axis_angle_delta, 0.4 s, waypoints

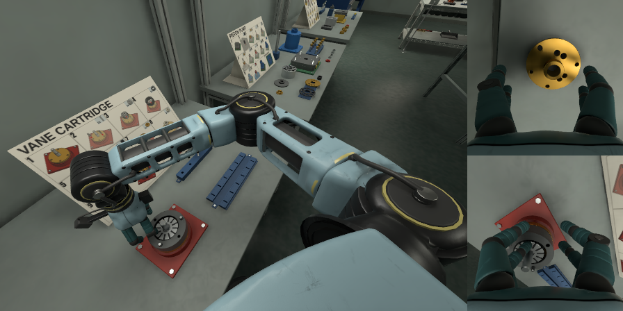R 391 46 93, -1 0 -100, 99 -10 -1, 46, tips 18 -31 131, 19 31 131, -19 31 131, -19 -30 131. L 305 535 47, 0 0 -100, 70 -72 0, 112, tips 18 66 131, 19 -66 132, -19 -66 132, -19 66 131. Base. Camera 115 -42 573, 53 -38 -76, -58 -81 0

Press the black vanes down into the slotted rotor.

right position: 0.0 -0.4 0.1; rotation: 0.17 -0.98 0.07 0.3; gripper: 4.6; thumb: 0.0 -0.1 0.0; index: 0.0 0.0 0.0; middle: 0.0 0.0 0.0; ring: 0.0 -0.2 0.1
left position: 0.0 0.0 0.0; rotation: 0.99 -0.08 0.10 0.1; thumb: 0.0 0.0 0.0; index: 0.0 -0.1 0.0; ring: 0.0 0.0 0.0
base: 0.0 0.0 0.0
